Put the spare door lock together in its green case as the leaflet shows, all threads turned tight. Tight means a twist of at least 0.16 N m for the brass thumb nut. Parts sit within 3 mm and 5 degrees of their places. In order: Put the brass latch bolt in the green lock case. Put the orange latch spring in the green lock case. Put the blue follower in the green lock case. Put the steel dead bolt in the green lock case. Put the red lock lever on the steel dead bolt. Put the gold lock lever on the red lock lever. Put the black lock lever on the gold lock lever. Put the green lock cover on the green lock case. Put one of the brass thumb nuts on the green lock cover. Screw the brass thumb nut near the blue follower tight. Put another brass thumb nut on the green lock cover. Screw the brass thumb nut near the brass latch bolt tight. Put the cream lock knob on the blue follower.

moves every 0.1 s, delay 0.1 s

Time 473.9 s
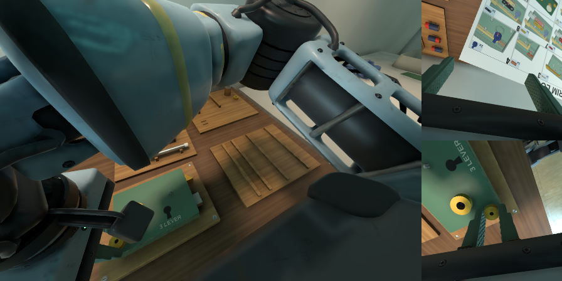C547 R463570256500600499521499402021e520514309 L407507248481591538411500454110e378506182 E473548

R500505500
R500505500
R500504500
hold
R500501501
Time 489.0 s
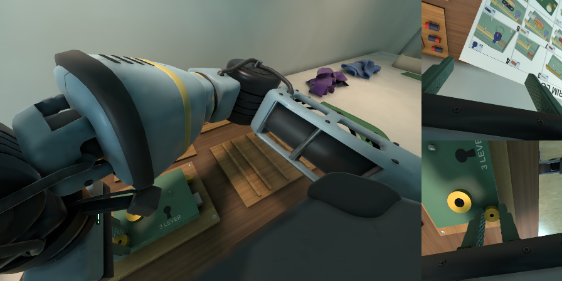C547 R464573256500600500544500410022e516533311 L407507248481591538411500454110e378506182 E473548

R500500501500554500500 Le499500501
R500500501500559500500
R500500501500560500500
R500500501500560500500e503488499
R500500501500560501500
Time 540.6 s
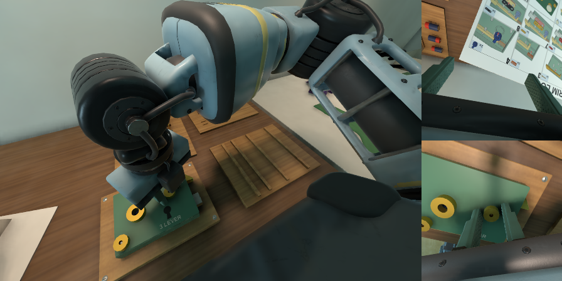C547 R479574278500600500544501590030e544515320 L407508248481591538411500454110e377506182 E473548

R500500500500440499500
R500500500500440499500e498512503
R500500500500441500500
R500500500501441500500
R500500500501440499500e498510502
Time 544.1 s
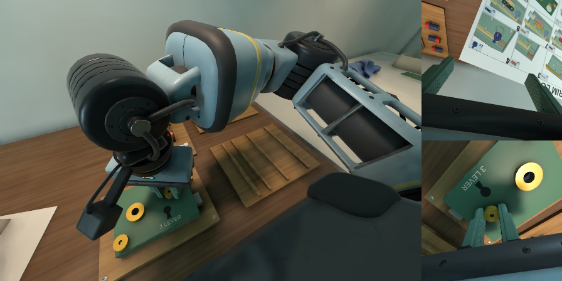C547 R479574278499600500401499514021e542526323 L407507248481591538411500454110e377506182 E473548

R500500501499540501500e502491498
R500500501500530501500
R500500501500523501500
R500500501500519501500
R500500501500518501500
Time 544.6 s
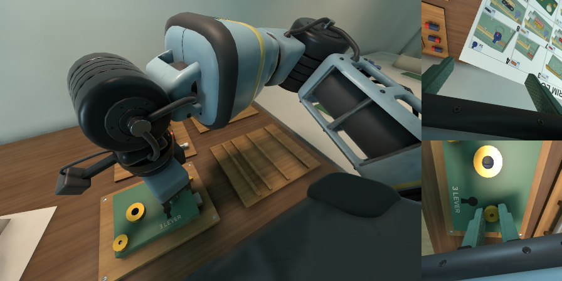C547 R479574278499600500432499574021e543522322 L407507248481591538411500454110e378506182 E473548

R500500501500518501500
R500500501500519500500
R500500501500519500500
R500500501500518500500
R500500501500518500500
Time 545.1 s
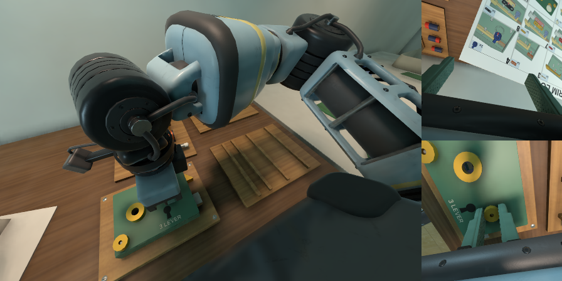C547 R479574278498600500461499592021e543521322 L407507248481591538411500454110e377506183 E473548

R500500501500519500500e502493499
R500500501500519501500
R500500501501518501500
R499500501501518500500
R499500501500519500500
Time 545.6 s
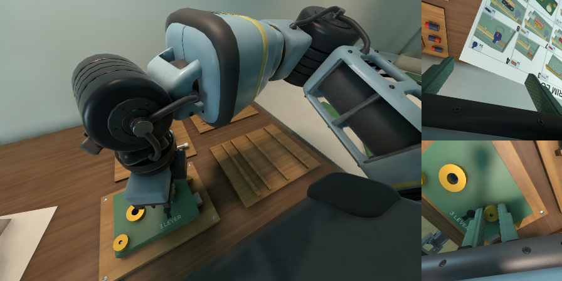C547 R479574278498600500494500600021e544519321 L407507248481591538411500454110e377506182 E473548

R499500501500519501500
R500500501500518501500
R500500501500514500500
R500500500500498500500
hold
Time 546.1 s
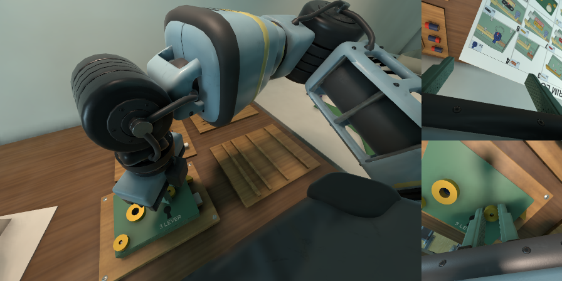C547 R479574278498600500525500597020e544517321 L407507248481591538411500454110e377506183 E473548

hold
hold
hold
R500500500500501500500
R500500500500504500500
R500500500500506500500
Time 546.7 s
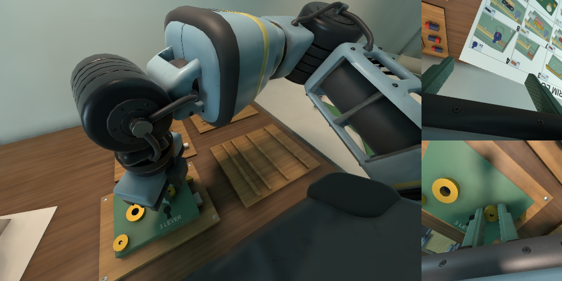C547 R479574278498600500520500598020e544518321 L407507248481591538411500454110e377506182 E473548

R500500500500506500500
hold
hold
hold
R500500500500501500533
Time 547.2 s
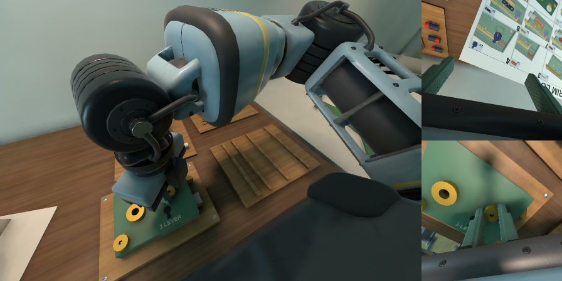C547 R479574278498600500526500597020e544517321 L407507248481591538411500454110e377506182 E473548

hold
hold
hold
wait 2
R500496500
R500490500
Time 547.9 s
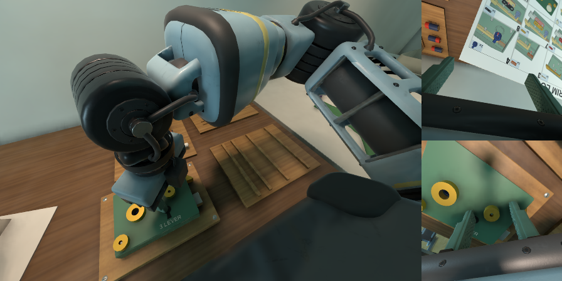C547 R479574278498600500526500596053e544517321 L407507248481591538411500454110e377506182 E473548

R501481503500499500500
R504472508500496500500
R508470520501491500500
R513474534502485499500
R516482545502480499500
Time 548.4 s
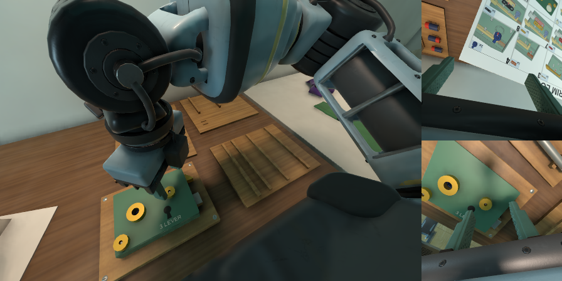C547 R481563282498600501520500598053e548514321 L407507248481591538411500454110e377506183 E473548

R517490550503478499500e531507506
R518497552503477498500e531508505
R518499552503477498500
R518500552502477498500
R518500552503477498500
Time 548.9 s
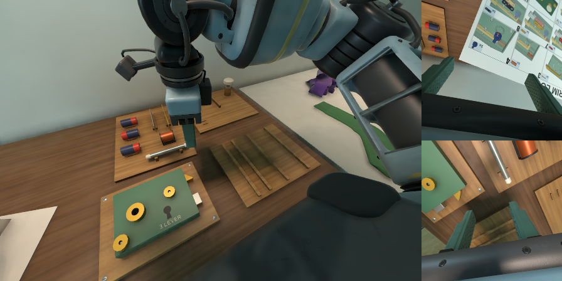C547 R489558308499600504481495598053e564517324 L407507248481591538411500454110e377506182 E473548

R518500551503476498500
R518500551503476498500
R518500552503477498500
R518500551503477497500
R518500551502476497500e508501499
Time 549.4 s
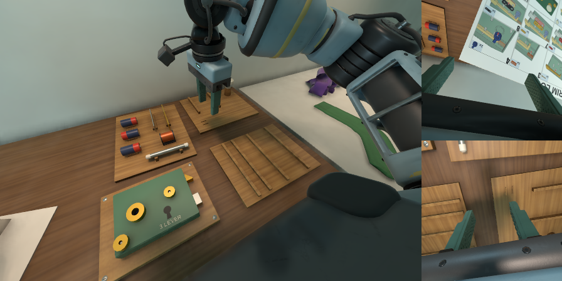C547 R498558336499600509442492581053e573523325 L407507248481591538411500454110e377506182 E473548

R517500551502476497500
R517499552503477497500
R517500551503477497500
R517500551503477497500
R517501551503476496500
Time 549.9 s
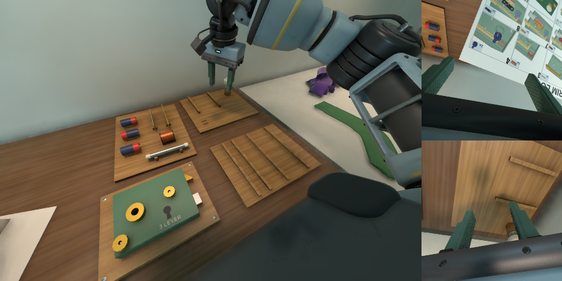C547 R508558364500599512413494549053e575524325 L407507248481591538411500454110e378506182 E473548

R516502550503477496500
R515504549503478496500
R513507541502482497500
R508511528502487498500
R504510515502492499500
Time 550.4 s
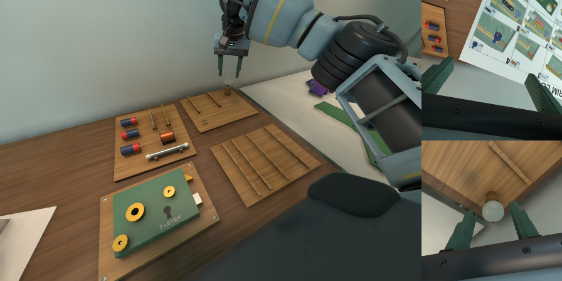C547 R516560390500599516401498512053e566524325 L407507248481591538411500454110e378506182 E473548

hold
R499501501
R498500500500500500500
R499500500
hold
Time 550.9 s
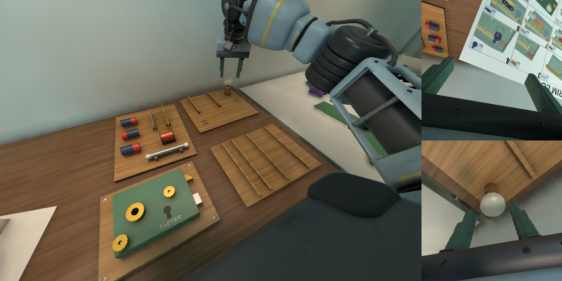C547 R518562394500598518400499505053e565525326 L407507248481591538411500454110e378506183 E473548

R499502500
R498508500
R498513501500499499500
R500515502
R500514502500500500500
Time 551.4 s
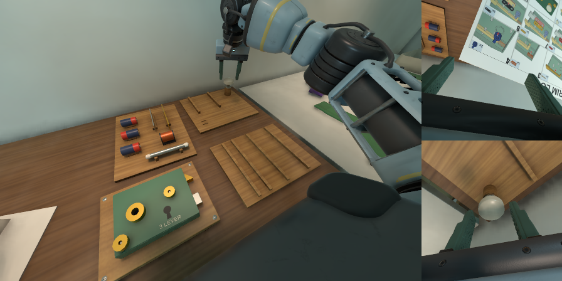C547 R517565394501598518400500504053e565527326 L407507248481591538411500454110e378506182 E473548

R500511502
R500506502
hold
hold
hold
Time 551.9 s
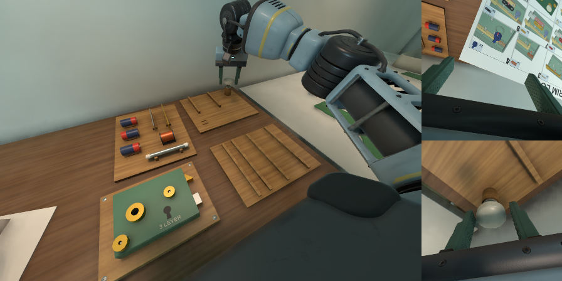C547 R517570395501598518400500504053e565529326 L407507248481591538411500454110e378506182 E473548

R500500500500500500460
R500500500500500500460
R500500500500500500460
R500500500500500500490
R500496500500500500490
R500490499500500500490
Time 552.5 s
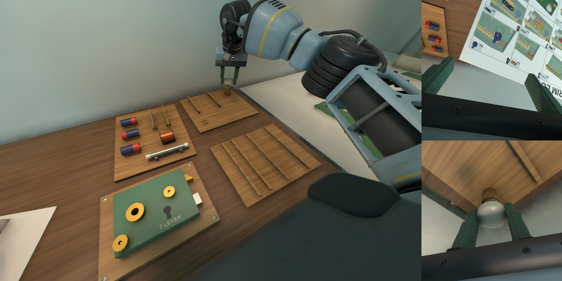C547 R517570395501598518400500504040e565529326 L407507248481591538411500454110e378506182 E473548

R499479497500499500500
R497468495500498500500
R492466483499494500500
R485474466499488499500
R482485454499484499500
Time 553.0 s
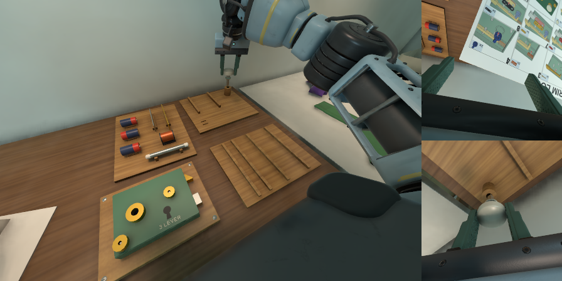C547 R515558391500599517400500500040e564523325 L407507248481591538411500454110e378506182 E473548

R480492450498482499500
R478497448497481499500e514498498
R477500448497481499500e510498498
R478501448498482500500
R478501448498482500500
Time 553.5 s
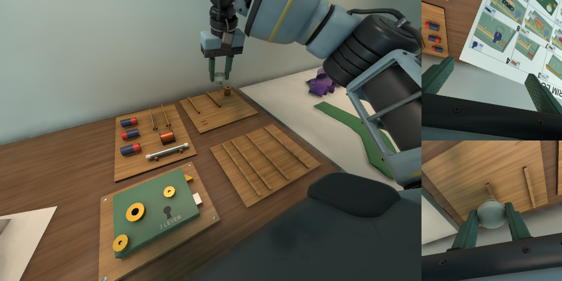C547 R505554365497599514405501468040e573522325 L407507248481591538411500454110e377506182 E473548

R477501447498481500500
R477501447498481500500
R477501447499481500500
R477500448499481500500
R477500448499481500500e486496500
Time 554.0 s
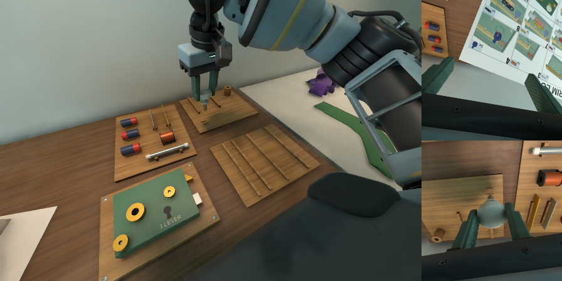C547 R493554337493599511422501438040e571522325 L407507248481591538411500454110e377506182 E473548

R477500448499481501500e481493499
R478500448499481501500
R478500448499481501500
R478501448500482501500
R478500448500482501500
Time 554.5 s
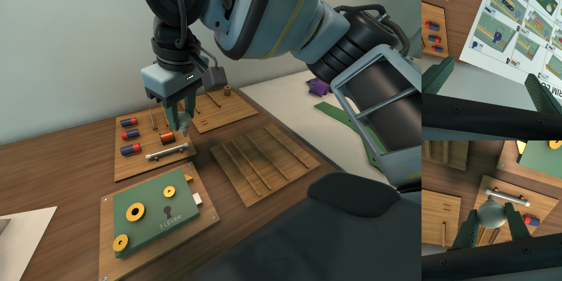C547 R482554309489599506448499415040e560520324 L407507248481591538411500454110e377506182 E473548

R478500448500481501500
R477500449500481502500e466494492
R478502450500482502500e466493490
R479504451500483502500
R482507459501485502500
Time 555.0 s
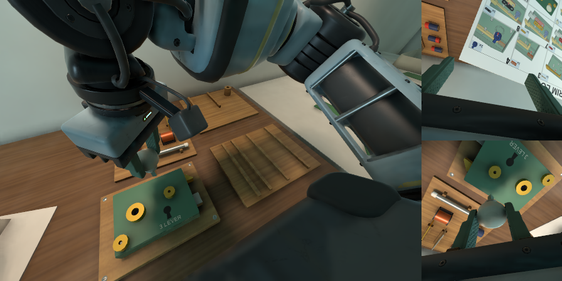C547 R471555281485599502480499402040e542517320 L407507248481591537411500454110e377506182 E473548

R488511471501490501500
R494510485500495501500
R498505494
R499501499
hold
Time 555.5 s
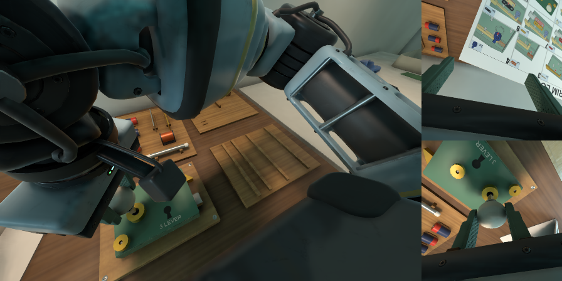C547 R465559268482598500496500400040e532518317 L407508248481591537411500454110e377506182 E473548

hold
R500501501500500499500
R500503501499500498500
R500504501
R500505501
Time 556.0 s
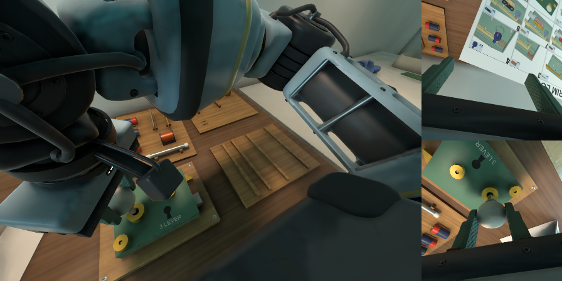C547 R465560268484599499496499400040e532519317 L407508248481591538411500454110e377506182 E473548

R500505500
R500505500
R500505500
R500506500
R500506500
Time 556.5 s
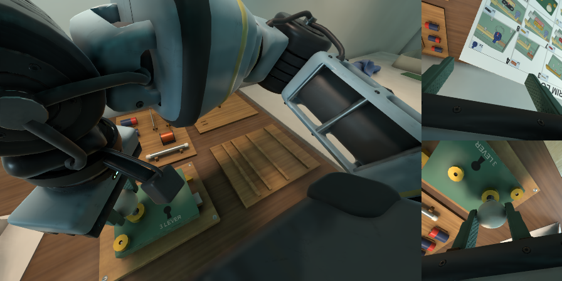C547 R465563268484599499496499400040e532520318 L407508248481591538411500454110e377506182 E473548

R500505500
R500505500
R500505500
R500505500
R500505500
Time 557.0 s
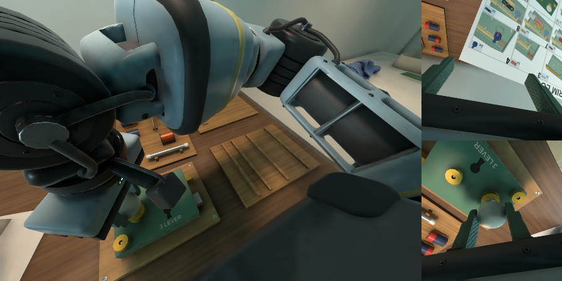C547 R465566268484599499496499400040e531522318 L407508248481591538411500454110e377506182 E473548

R500505500
R500505500
R500504500
hold
hold
R500500500
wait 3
R500500500500500500516
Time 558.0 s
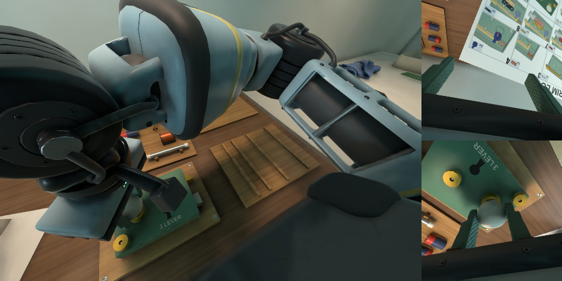C547 R465568268484599499496499400040e531524318 L407508248481591538411500454110e377506182 E473548

hold
hold
hold
R500497500
R501491500
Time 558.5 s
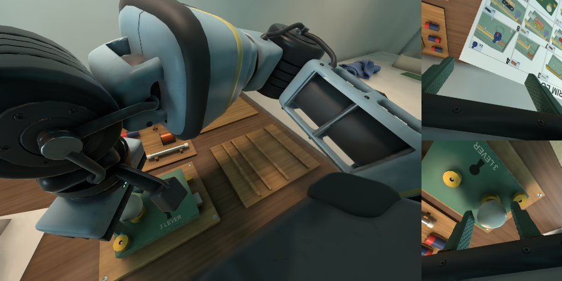C547 R465568268484599499496499400056e531524318 L407508248481591538411500454110e377506182 E473548

R502482500
R505471501
R513465505500500499500
R528469513500500498500
R542478520500500498500
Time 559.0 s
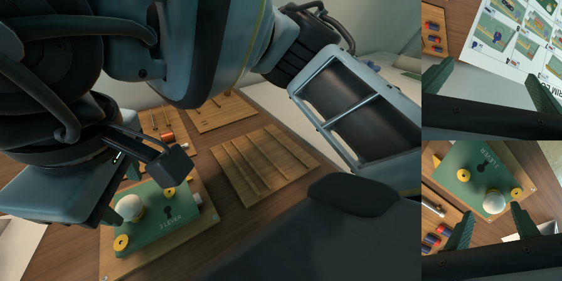C547 R469554270485599499496499400056e534518318 L407508248481591538411500454110e378506183 E473548

R549488523500500497500e548499513
R551495524500500497500e552502511
R551498524500500497500e552506508
R551499524500500496500e552508505
R551499524500500496500
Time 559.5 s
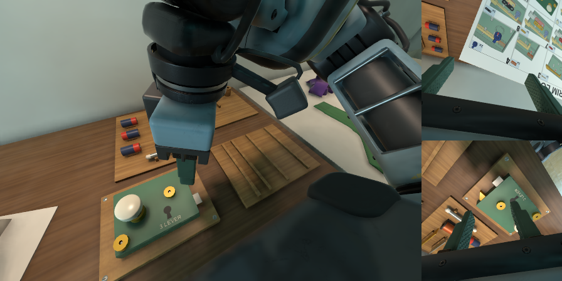C547 R495550282489599500496499400056e559518324 L407508248481591538411500454110e377506182 E473548

R551499524500500496500
R551499524500500496500
R552499524500500496500e554512490
R552499525500500496500e556510485
R551499524500500497500
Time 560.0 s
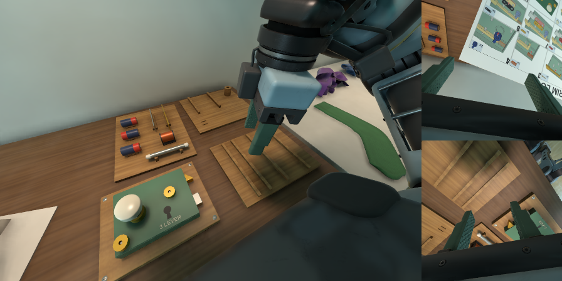C547 R522548296495600499495499400056e587524322 L407507248481591538411500454110e377506182 E473548

R549499523500500497500
R543499521500500497500
R533499516500500497500e529503482
R522499510e521497485
R510499505
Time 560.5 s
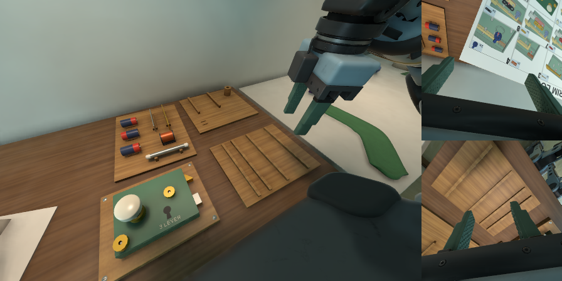C547 R544548306499600499496499400056e610530313 L407507248481591538411500454110e377506182 E473548

hold
hold
hold
hold
hold
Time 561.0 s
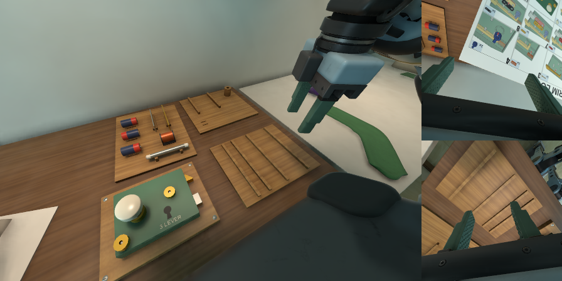C547 R545548307500600499496499400056e613529311 L407508248481591538411500454110e377506182 E473548

hold
hold
hold
hold
hold
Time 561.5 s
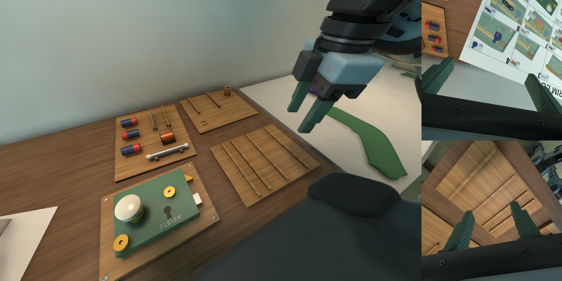C547 R545548307500600500496500400056e613529311 L407508248481591538411500454110e377506182 E473548

done
